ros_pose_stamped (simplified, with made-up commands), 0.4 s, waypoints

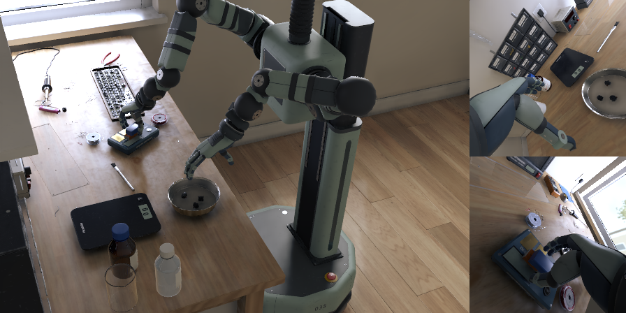R 519 -196 56, -1 1 -100, 53 -85 -1, 50, tips 12 8 105, 20 71 105, 5 71 105, -8 33 53. L 432 258 202, -1 -1 -100, -100 1 1, 81, tips 12 20 98, 18 -100 98, 3 -100 100, -10 -100 96. Camera 880 1389 1166, -33 -72 -60, -92 39 3
right_pose: {position: {x: 0.5195, y: -0.1957, z: 0.0559}, orientation: {x: -0.961, y: -0.276, z: 0.003, w: 0.005}}
right_gripper: {position: 0.0497}
right_thumb: {thumb_x: 0.0124, thumb_y: 0.0084, thumb_z: 0.1045}
right_index: {index_x: 0.0200, index_y: 0.0705, index_z: 0.1053}
right_middle: {middle_x: 0.0053, middle_y: 0.0710, middle_z: 0.1053}
right_ring: {ring_x: -0.0082, ring_y: 0.0335, ring_z: 0.0535}
left_pose: {position: {x: 0.4318, y: 0.2580, z: 0.2017}, orientation: {x: 0.704, y: -0.710, z: -0.001, w: 0.006}}
left_gripper: {position: 0.0806}
left_thumb: {thumb_x: 0.0124, thumb_y: 0.0204, thumb_z: 0.0978}
left_index: {index_x: 0.0178, index_y: -0.0997, index_z: 0.0981}
left_middle: {middle_x: 0.0032, middle_y: -0.0996, middle_z: 0.0997}
left_ring: {ring_x: -0.0105, ring_y: -0.1001, ring_z: 0.0964}

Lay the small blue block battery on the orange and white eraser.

right_pose: {position: {x: 0.5195, y: -0.1958, z: 0.0658}, orientation: {x: -0.961, y: -0.276, z: 0.003, w: 0.005}}
right_gripper: {position: 0.0521}
right_thumb: {thumb_x: 0.0129, thumb_y: 0.0071, thumb_z: 0.1045}
right_index: {index_x: 0.0199, index_y: 0.0716, index_z: 0.1053}
right_middle: {middle_x: 0.0052, middle_y: 0.0722, middle_z: 0.1053}
right_ring: {ring_x: -0.0082, ring_y: 0.0337, ring_z: 0.0553}
left_pose: {position: {x: 0.4319, y: 0.2578, z: 0.2017}, orientation: {x: 0.704, y: -0.710, z: -0.001, w: 0.006}}
left_thumb: {thumb_x: 0.0127, thumb_y: 0.0211, thumb_z: 0.0982}
left_index: {index_x: 0.0179, index_y: -0.0991, index_z: 0.0979}
left_middle: {middle_x: 0.0032, middle_y: -0.0994, middle_z: 0.0998}
left_ring: {ring_x: -0.0105, ring_y: -0.0999, ring_z: 0.0965}
